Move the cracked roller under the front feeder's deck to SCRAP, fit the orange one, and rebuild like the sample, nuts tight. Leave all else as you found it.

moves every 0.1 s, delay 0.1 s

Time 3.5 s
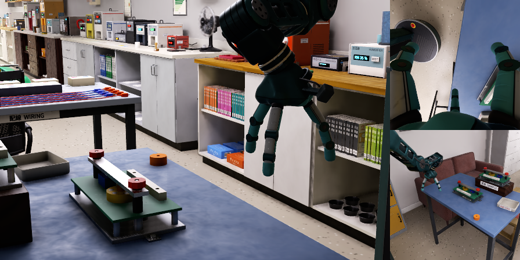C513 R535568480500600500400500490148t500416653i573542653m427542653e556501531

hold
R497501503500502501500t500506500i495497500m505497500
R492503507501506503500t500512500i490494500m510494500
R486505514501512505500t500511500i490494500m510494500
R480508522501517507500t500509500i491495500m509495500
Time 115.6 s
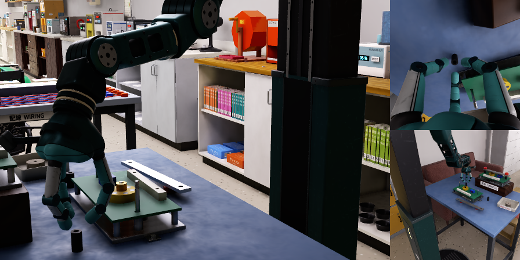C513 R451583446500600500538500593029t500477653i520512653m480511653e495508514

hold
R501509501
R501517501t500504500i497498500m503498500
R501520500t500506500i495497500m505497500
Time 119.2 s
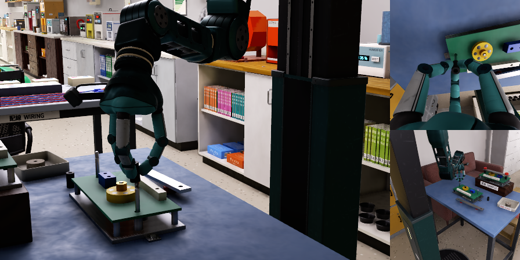C513 R472568462500600499523501597010t500487652i513507652m488507652e511520534

R502497500
hold
R500500500
R500503501
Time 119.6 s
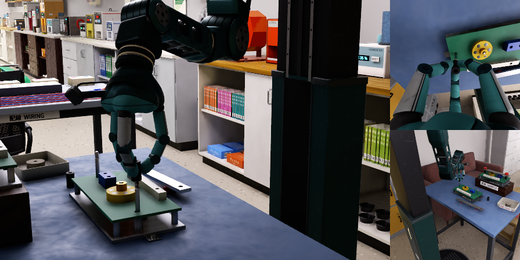C513 R473567462500600500523500597010t500487652i513507652m488507652e512520534

R500505500
R500506500
hold
hold
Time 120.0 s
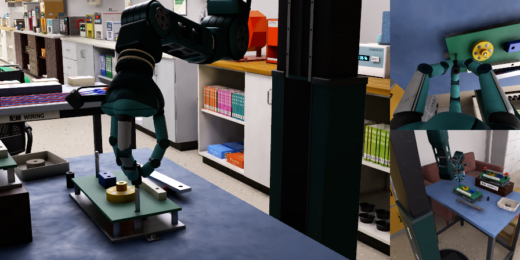C513 R473569462500600500523500597010t500487652i512507652m488507652e512520534

hold
R500508500
R500518500
R500524500
R499523500m513493493
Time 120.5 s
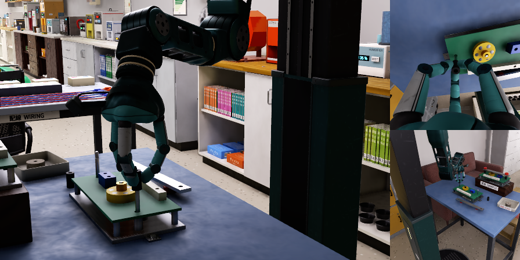C513 R473574462500600500523500597010t500487652i512507652m488507652e512520535

R499518500
R499513500t500507497i489494495m510495495
Rt500502499i496498498m504498498
Rt500499500i501500500m500500499
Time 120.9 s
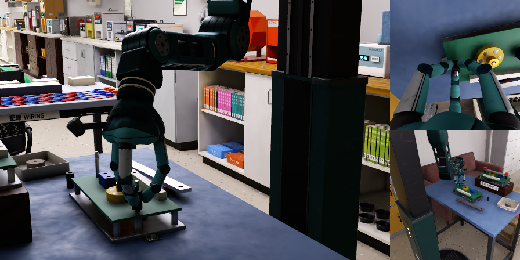C513 R473580462500600500523500597011t500487652i512507652m488507652e512520535

Rt500499500i501501500m499500500
Rt500498500i502501500m499500500
Rt500498500i502501500m499501500
Rt500494500i505503500m496502500
Rt500493500i505503500m493504499
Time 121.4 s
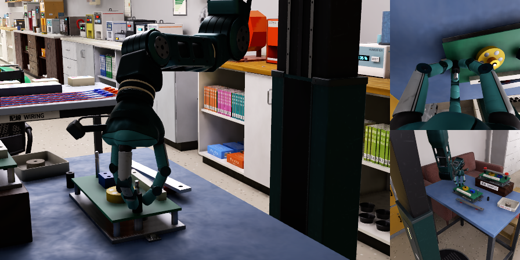C513 R473581462500600500523500597016t500485652i515508653m485509653e512520535

Rt500494500m495503500
hold
hold
Rt500499500
hold
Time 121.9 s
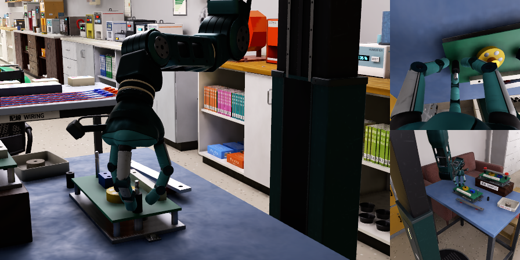C513 R473581462500600500523500597029t500477652i520511653m480512653e512520535

hold
R500490500
R499479502
R494472509
R487473520
